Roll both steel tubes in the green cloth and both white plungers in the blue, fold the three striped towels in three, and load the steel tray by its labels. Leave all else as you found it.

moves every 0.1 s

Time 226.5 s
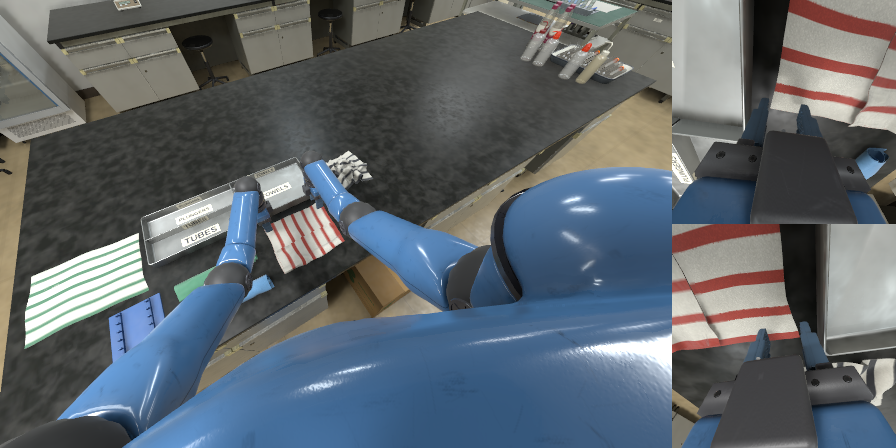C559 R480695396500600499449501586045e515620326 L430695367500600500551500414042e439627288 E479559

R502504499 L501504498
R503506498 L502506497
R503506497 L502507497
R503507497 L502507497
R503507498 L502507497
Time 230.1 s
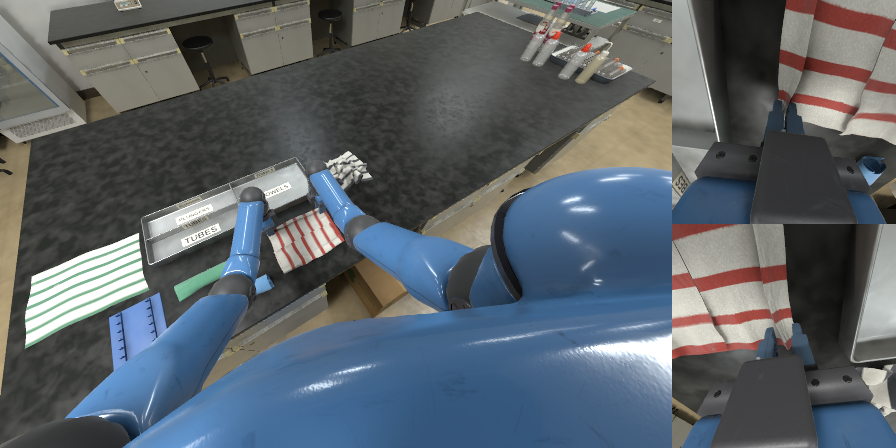C559 R483701391500600500449500586024e518627321 L433701362500600501551501414003e440632283 E479559

R502503497500500500490 L501504497
R502503497500500500490 L502503497
R501503498499500500490 L501503497
R501503499499500500493
R501503499500500500493
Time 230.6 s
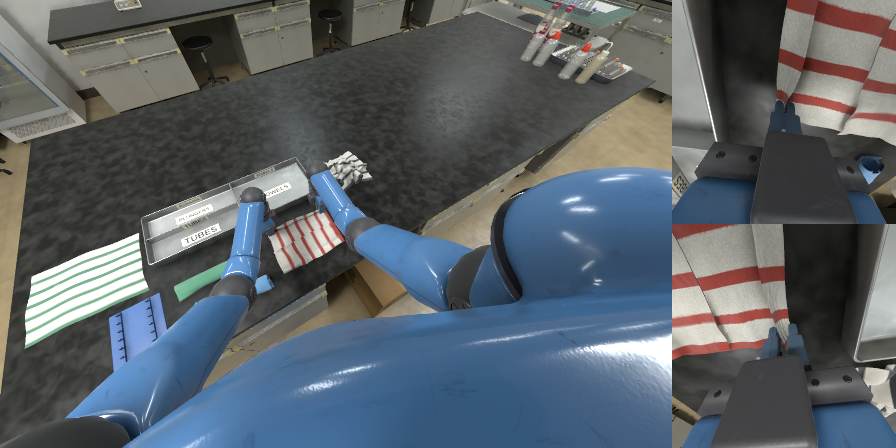C559 R484701390499600500449500586014e519628320 L434701361500600500551500414003e440632282 E479559

R501503499500500499493 L500504498
L500503498
R500504500499500500495
hold
R500504500500500500500
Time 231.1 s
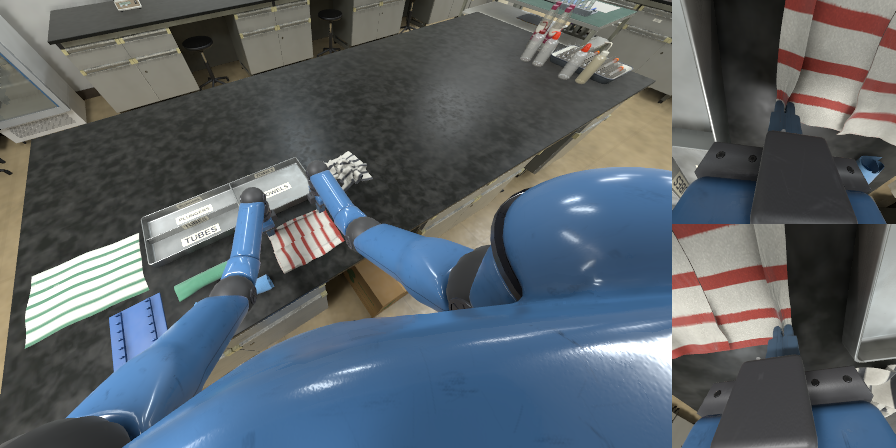C559 R484701390500600500449500586003e519628320 L434701361500600500551500414003e440632282 E479559

hold
hold
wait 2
R500499499 L500499499
R501495498 L501495498500500500500
R501490498501500501500 L501490498501500500500
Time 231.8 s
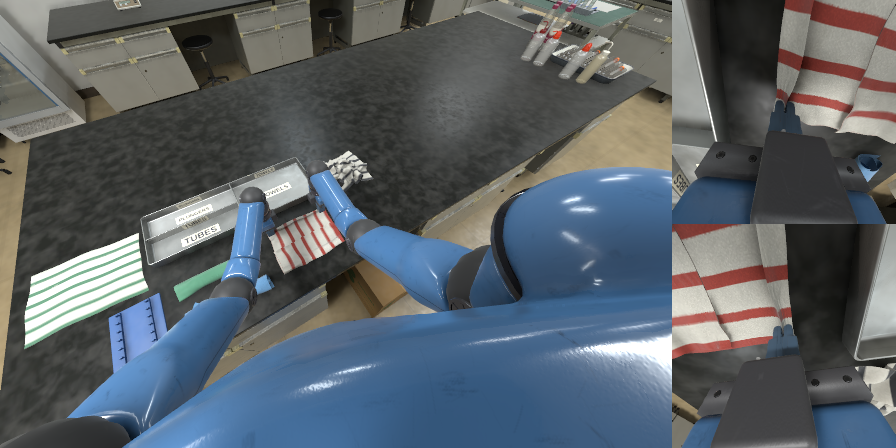C559 R485699389500600500449500586003e519629318 L434699360500600500551500414003e441633281 E479559

R501487496 L502487496
R502486495502500501500 L503486494502500501500
R502486494502500501500 L504486493
R503487493503500502500 L504487493503500502500
R504488492504500503500 L505488492504500503500
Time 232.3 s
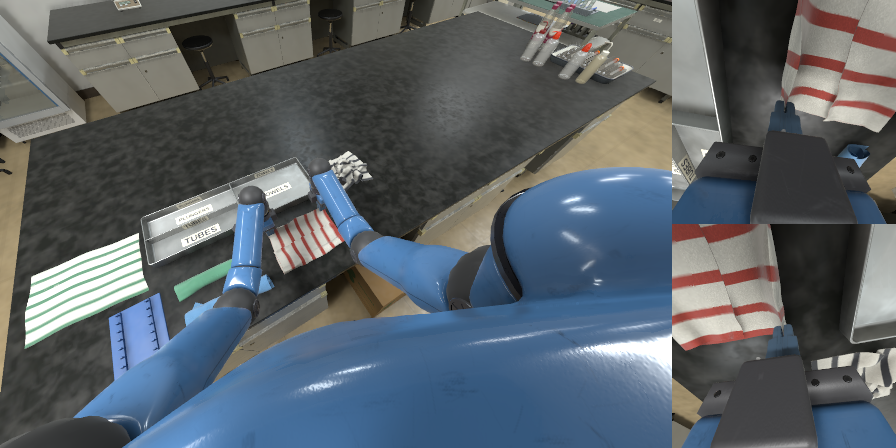C559 R486692386497600505449494586003e522634313 L436692357497600505551506414003e442637275 E479559

R507487490507500504500 L507487489507500504500
R509487487509500505500 L508486487509500505500
R510489484510500506500 L509489485510500506500
R509491484510500506500 L510491484510500507500
R509495485510500506500 L508495485510500507500
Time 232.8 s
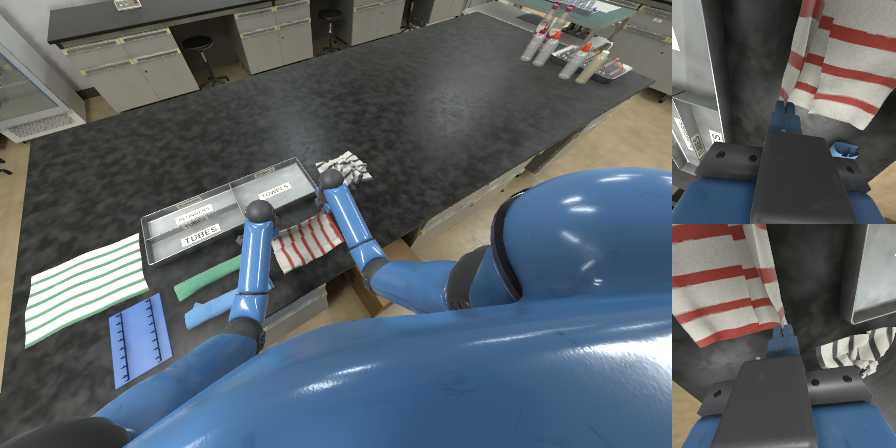C559 R490686379487597522451474583003e530644297 L441686350487597522549526417003e446645260 E479559

R508499487510500506500 L508499486510500506500
R508501487511500507500 L508502487511500506500
R508502486511500507500 L508502486511500506500
R508503486511500506500 L508502486511500506500
R508503487510500506500 L508502487510500506500
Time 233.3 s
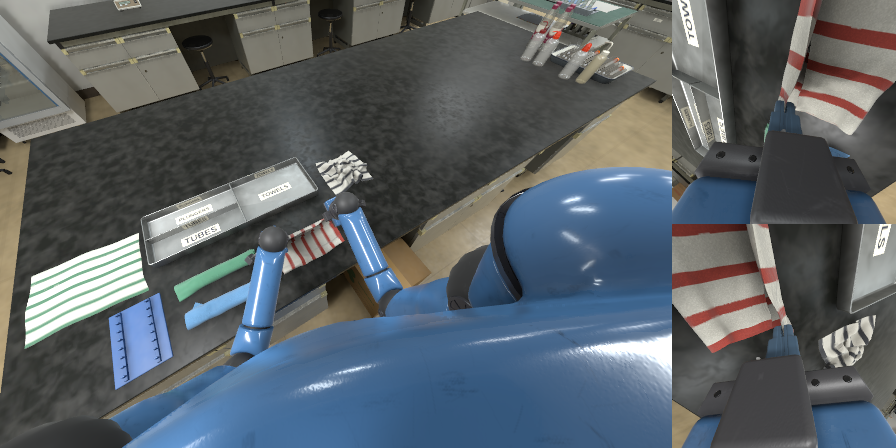C559 R495687371476588541455453576003e540650278 L445687342476588541545547424003e447650242 E479559

R507503488509500505500 L507504488509500505500
R506505489508500505500 L506505490508501505500
R506507490507500505500 L506507490507500504500
R506508490507500504500 L506508490507500504500
R506508491507500504500 L506508490507500504500
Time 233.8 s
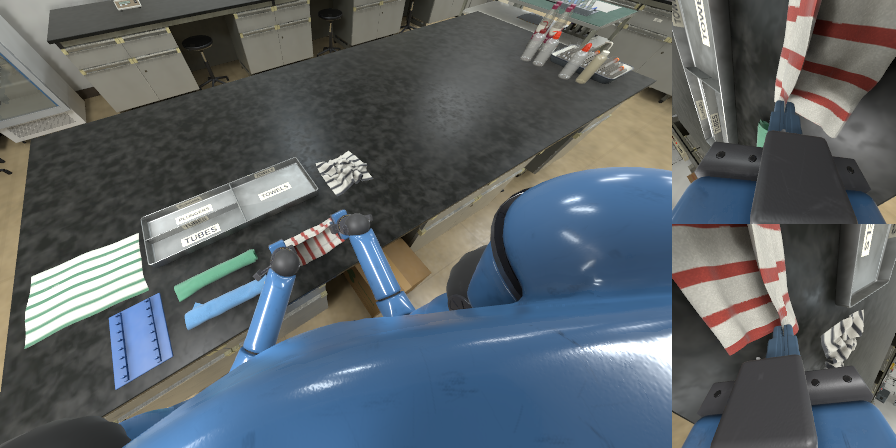C559 R498690365469579553460439568003e547651262 L448690336469579553540562432003e446651229 E479559

R505508492506500503500 L505508491506500503500
R504507493505500502500 L504508493504500502500
R502506495503500502500 L503506496503500502500
L501503498
R501501500
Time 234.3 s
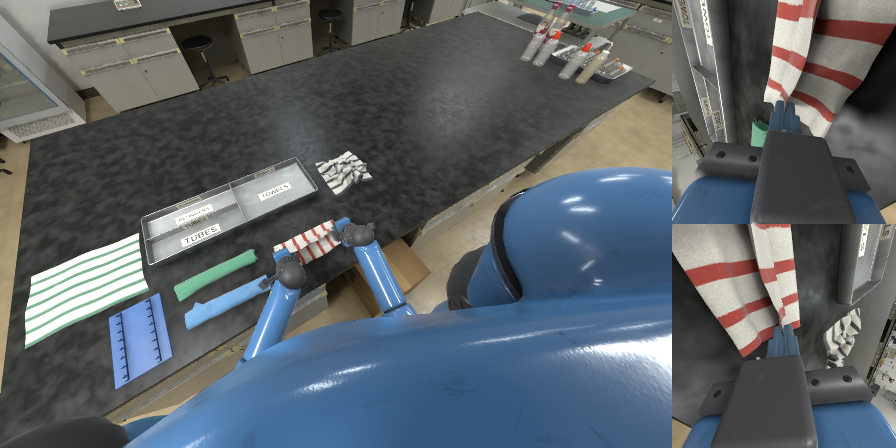C559 R499693363466575557462433564003e550651255 L450693334466574558538567436003e444651224 E479559

hold
L500500500
hold
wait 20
R500501500497500498500 L500501500496500498500
R500502499493500496500 L500502500492500496500
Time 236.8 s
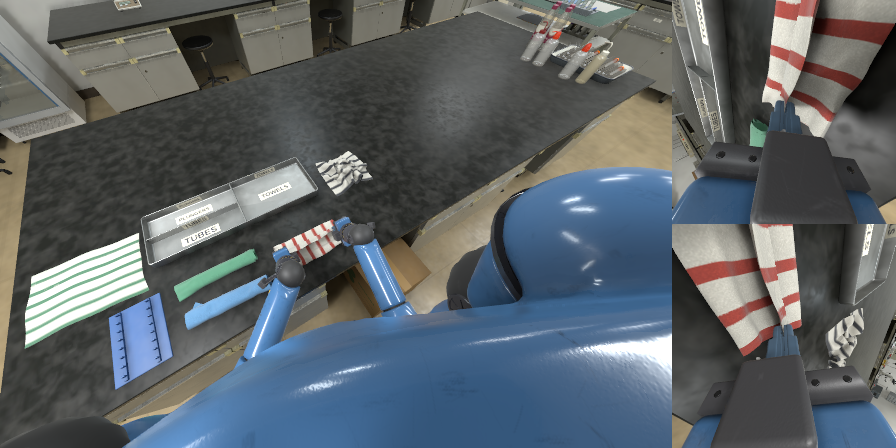C559 R500694363467577555461436566003e549651256 L450693334468577555539563433003e445651225 E479559

R500502500490500494500 L501502500490500494500
R500503499488500493500 L501503499489500493500
R500502499488500493500 L501503498488500493500
R501502498489500493509 L501502498488500493509
R502501498490500494500 L501501498490500494500
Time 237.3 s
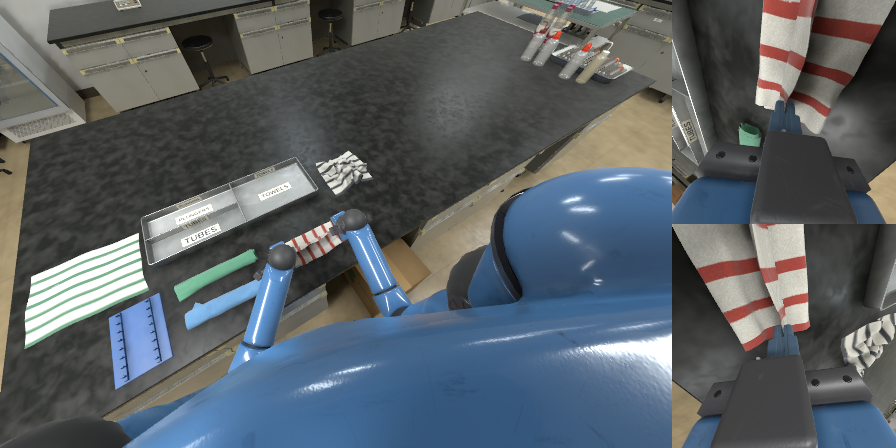C559 R500695362478590537454457578003e545651266 L451695333479590537546543422003e447651232 E479559

R502501497491500495510 L501500498491500495510
R502501497491500495507 L501500497492500495507
R501500497492500495508 L502500497493500496508
R502500497493500496500 L502500497493500496500
R503500496494500496520 L502500496493500496520
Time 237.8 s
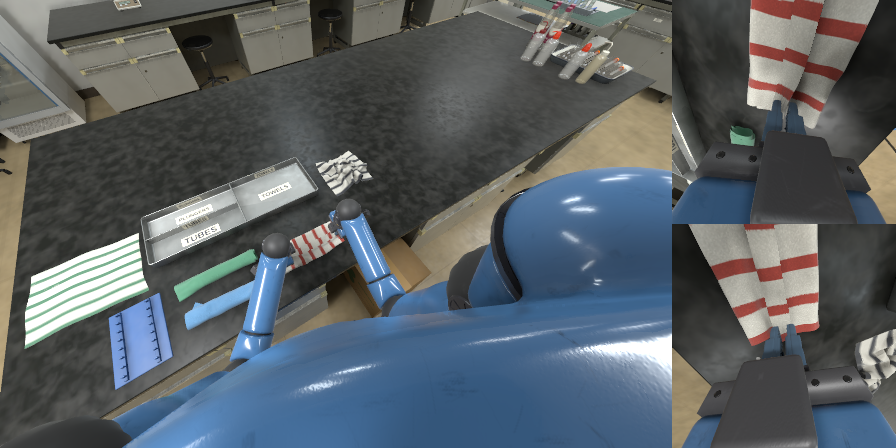C559 R501695360486596523451473583010e542651274 L451695331487596523549527417010e447650239 E479559

R503499496494500496500 L503500495494500496500
R502499496494500497523 L503499496494500497522
R502500495494500497500 L502500496494500497500
R503500495494500496500 L502500495494500497500
R503500495494500496500 L503500495494500496500
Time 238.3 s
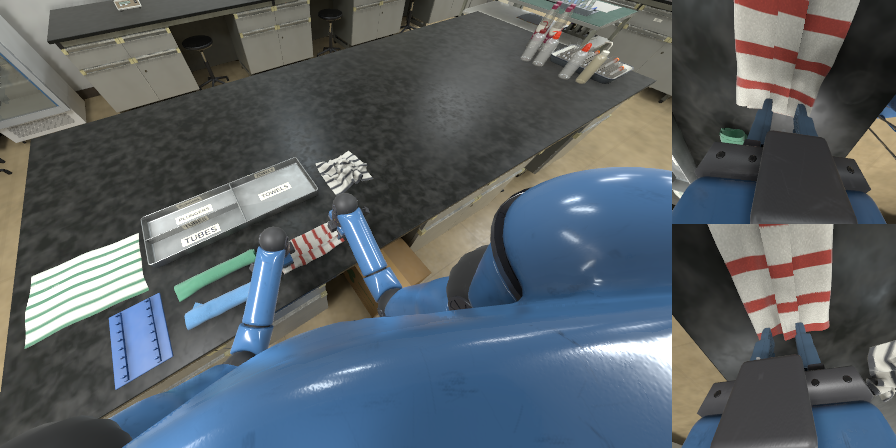C559 R503695358493599512450486585033e540650278 L453695329493599512550514415033e447650243 E479559

R503500494494500497503 L504500494494500496503
R504500493495500497500 L504500493495500497500
R504500493495500497500 L504500493495500497500
R504500493496500497500 L504500493496500498500
R504500493497500498500 L504500493497500498500
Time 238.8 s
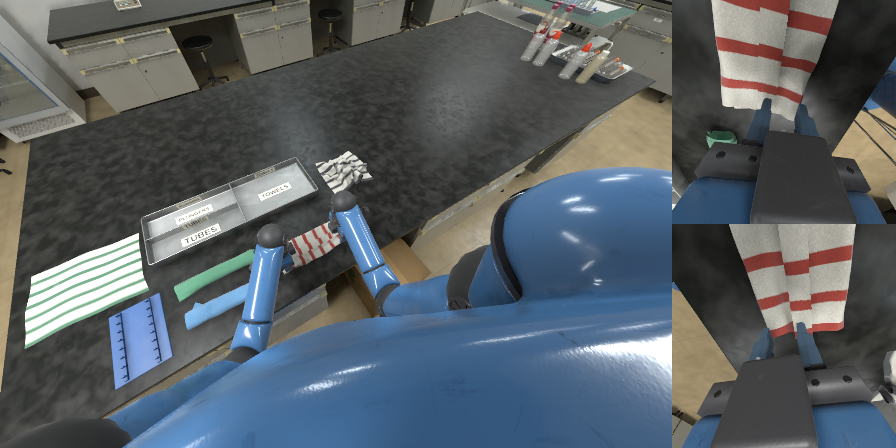C559 R505695354498600503449496586036e538650281 L455695325498600503550504414036e447649245 E479559

R504500492498500499500 L505500492498500498500
R505499492498500499500 L505499492498500499500
R505498492498500499500 L505499491
R505498491 L505498491499500499500
R505498492499500499500 L505498492499500499500
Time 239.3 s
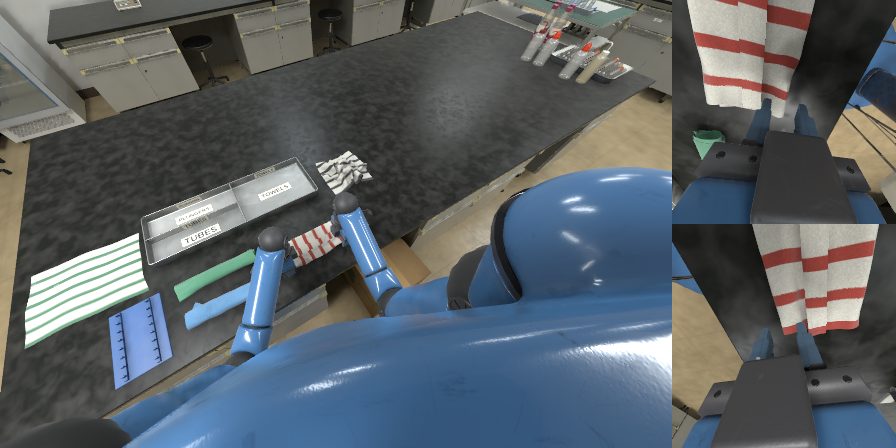C559 R507695350499600500449500586036e540650278 L458695321500600501550500414036e447650242 E479559

R504497493 L504497493
R503494494501500501500 L504494494501500501500
R503491494503500502500 L503490495503500502500
R503488495505500503500 L502488495505500503500
R502486497506500504500 L502486496506500504500
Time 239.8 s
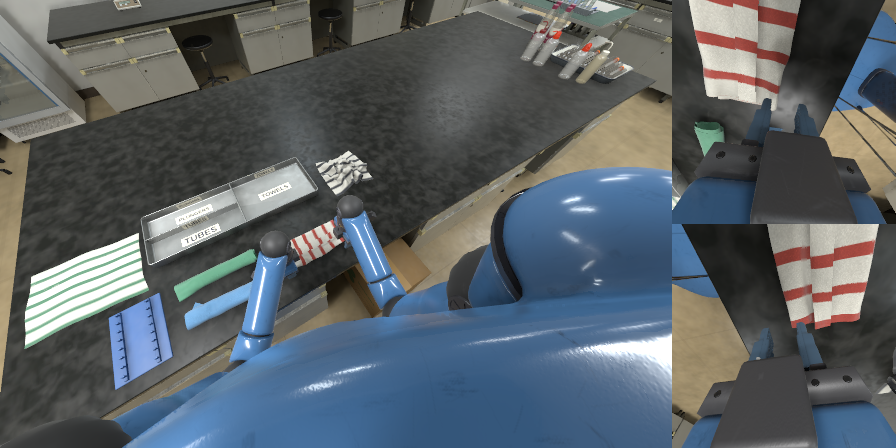C559 R509690347496600505449493586036e542651273 L459690318497600506550507414036e447650238 E479559

R502486498506500504500 L502487498506500504500
R501489499505500503500 L501489499505500503500
R500494499503500501500 L500494500
L500498500
L500500500500500500500
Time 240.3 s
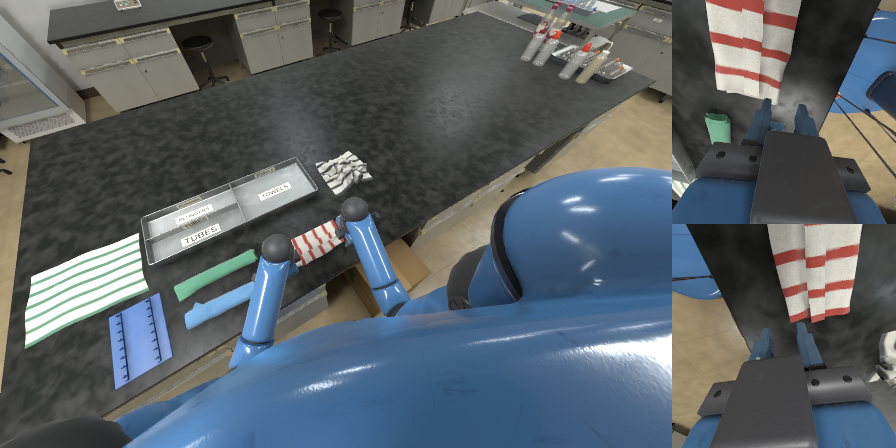C559 R509686346493599511450487585036e544651269 L460686317493599512550513414036e447651236 E479559

hold
R500500501500500500513 L500500500500500500514
R498501504498500499500 L498501504498500499500
R495503508497500498530 L496503508497500498530
R493504511496500498500 L494504512496500497500
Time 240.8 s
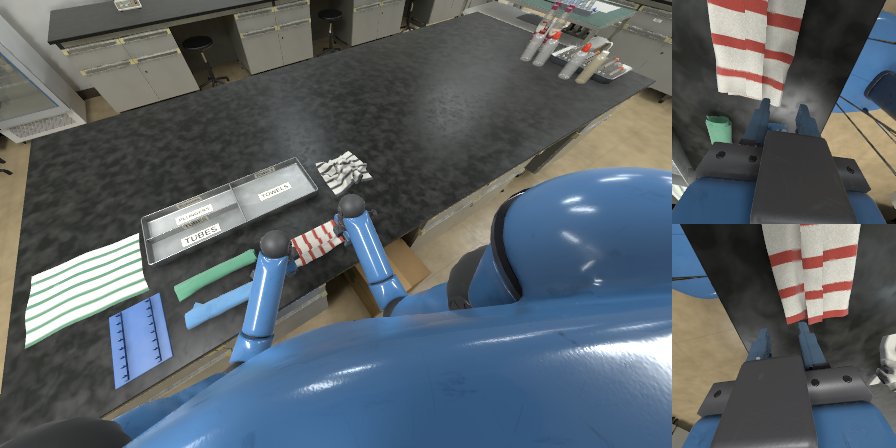C559 R508687349495600508449490586048e542651273 L458687320495600509550510414046e447651238 E479559

R492504512495500497539 L494505513495500497540
R492505511495500497500 L494505513495500497526
R493505510495500497516 L495505511495500498518
R495505507 L496505508497500498500
R496506505498500499500 L497506506498500499500
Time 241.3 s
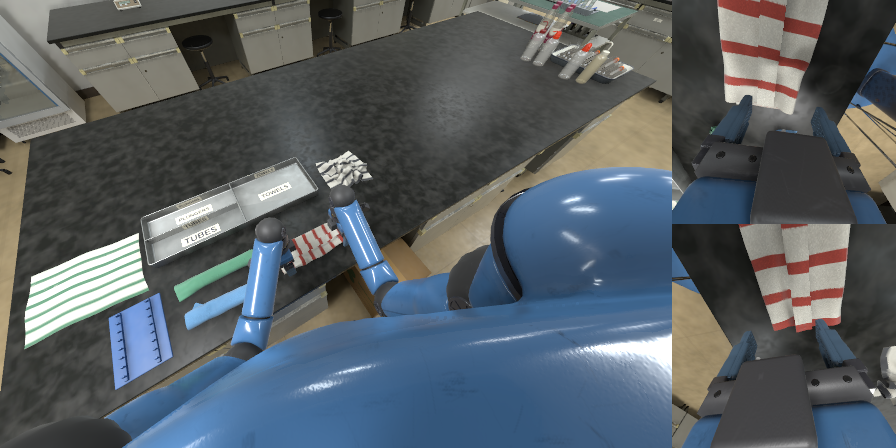C559 R504690354500600500449500586086e538649282 L456690325500600500550500414086e448649247 E479559

R497507504 L498507504
R499508503 L499508503
R499510502 L499510502
R499511501 L499511501
R499511501 L499510501
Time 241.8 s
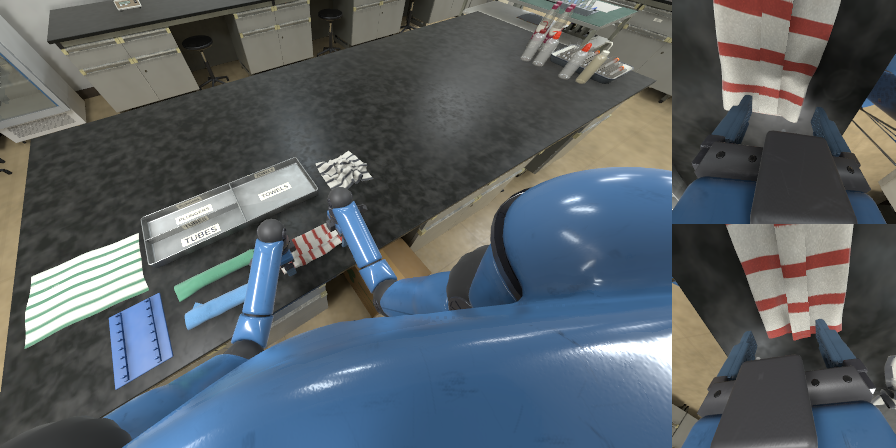C559 R503696355500600500449500586086e537649284 L455696327500600500550500414086e447649248 E479559

R500510501 L499510501
R500507500 L500508500
R500505500 L500505500
R500503499 L501502499
R501501498 L501500498
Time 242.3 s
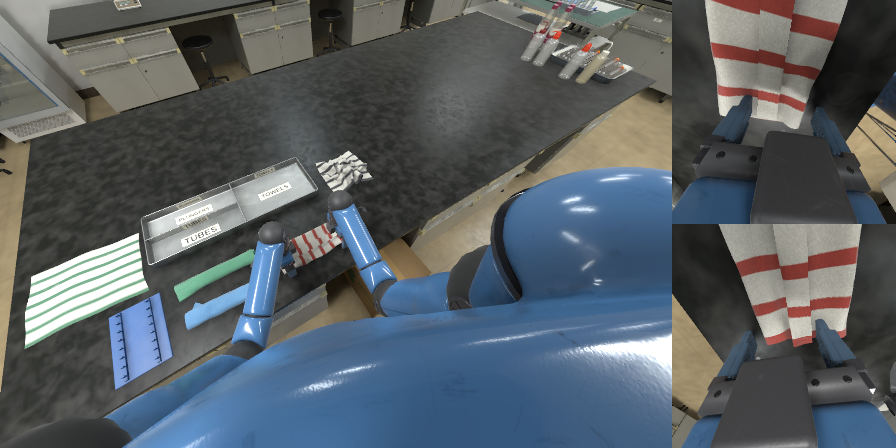C559 R503699355500600500449500586086e537649284 L455699327500600500550500414086e447649248 E479559

R502500497 L502500497
R502499496 L502500496
R502499496 L502500496
R502500496 L502500496
R502499497 L502499497
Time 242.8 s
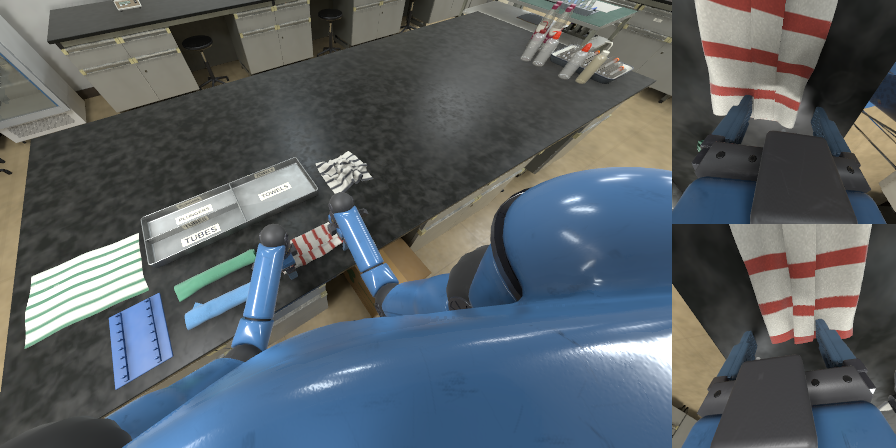C559 R504699353500600500449500586086e538649282 L456699325500600500550500414086e447649246 E479559

R502498497 L502498497
R502497497 L502497497
R501497498 L501496498
R501497498 L501496498
R501497499
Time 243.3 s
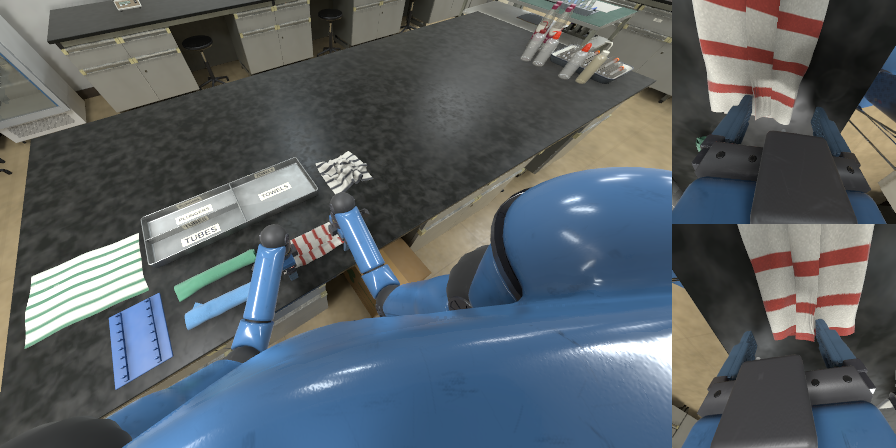C559 R505698352500600500449500586086e538650281 L457697324500600500550500414086e447649245 E479559

hold
R500499500 L500499500
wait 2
R500499499 L501499500
R501497498 L501498499
R501496498 L501498498
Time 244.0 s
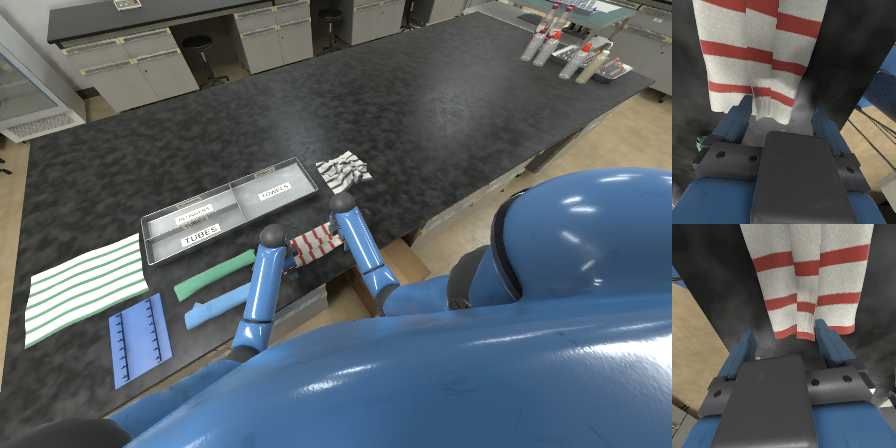C559 R505697352500600500449500586086e539650280 L457697324500600500550500414086e448649245 E479559

R501497498 L501498498
R501497498 L502498498
R502497497 L502498497
R501497497 L503498497
R501498496 L504498497
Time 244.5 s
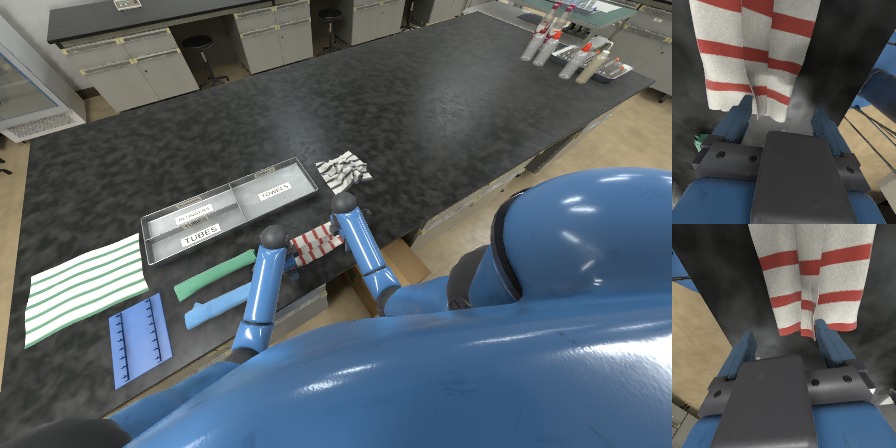C559 R506695351500600500449500586086e539650279 L458696322500600500551500414086e448649244 E479559

R500498495 L505499498
R500499494 L505499498
R499499494 L505499498
R499499493 L506500498
R499499493 L506500499
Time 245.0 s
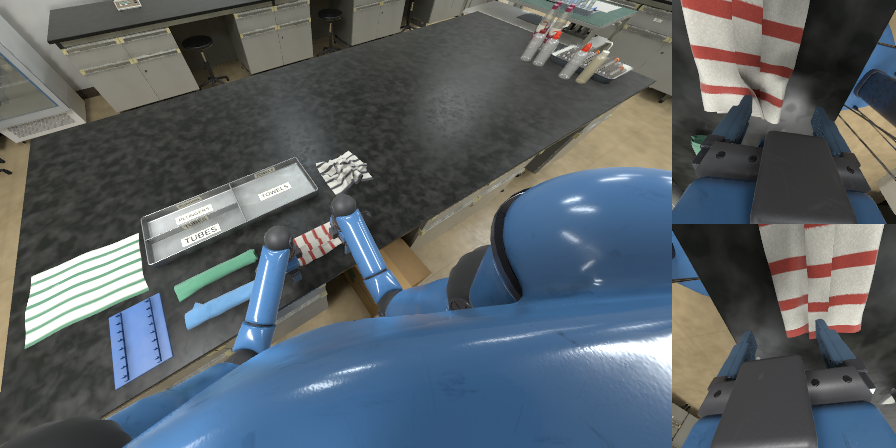C559 R506695348500600500449500586086e540650277 L461695321500600500551500414086e448650244 E479559

R498500494 L506500499500500499500
R497501493 L507500499
R496501492 L508500499
R496501493 L507500500
R497501494 L506500500
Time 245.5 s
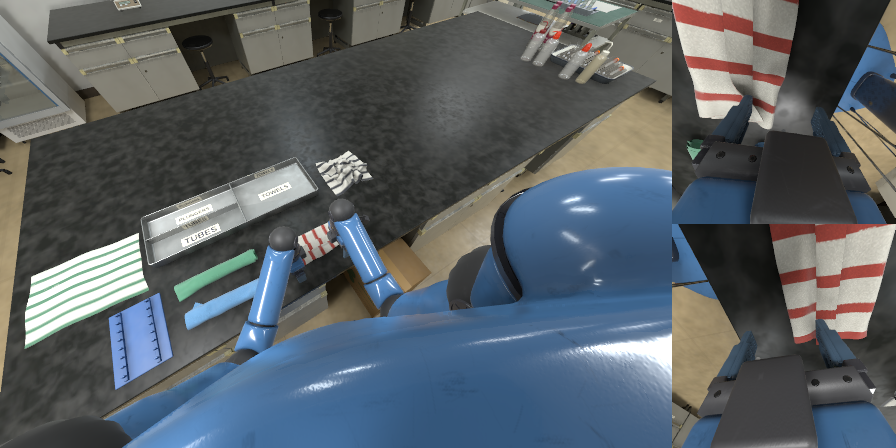C559 R504695344500600500449500586086e541651274 L465696321501600500551500414086e449650244 E479559

R497501495 L506500500
R497500496 L505500500
hold
R500500499
hold
hold
